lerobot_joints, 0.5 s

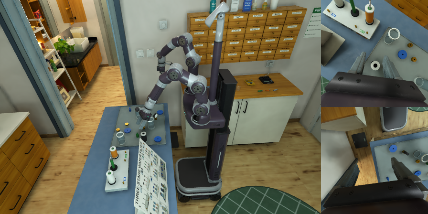R joints 37 0 13 117 0 50 -37, 300 -370 301, 0 0 -100, 0 100 0, 94. L joints -17 10 41 100 -78 21 -66, 492 138 194, 49 22 -84, 40 -91 0, 50. Torso joints 804. Base. Camera 308 1186 1111, 2 -81 -59, -100 3 -6
{"right_j1.pos": 37.1, "right_j2.pos": 0.0, "right_j3.pos": 13.1, "right_j4.pos": 117.2, "right_j5.pos": 0.2, "right_j6.pos": 49.6, "right_j7.pos": -37.2, "right_grip.pos": 100, "left_j1.pos": -16.9, "left_j2.pos": 9.5, "left_j3.pos": 40.7, "left_j4.pos": 99.6, "left_j5.pos": -78.3, "left_j6.pos": 20.9, "left_j7.pos": -66.4, "left_grip.pos": 54, "t1.pos": 804.5, "forward.pos": 0.0, "left.pos": 0.0, "turn_left.pos": 0.0}

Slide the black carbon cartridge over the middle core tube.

{"right_j1.pos": 37.2, "right_j2.pos": -0.1, "right_j3.pos": 13.1, "right_j4.pos": 117.2, "right_j5.pos": 0.3, "right_j6.pos": 49.6, "right_j7.pos": -37.3, "right_grip.pos": 100, "left_j1.pos": -21.3, "left_j2.pos": 10.6, "left_j3.pos": 58.5, "left_j4.pos": 87.2, "left_j5.pos": -92.6, "left_j6.pos": 21.4, "left_j7.pos": -49.0, "left_grip.pos": 54, "t1.pos": 804.5, "forward.pos": 0.1, "left.pos": 0.0, "turn_left.pos": 0.0}
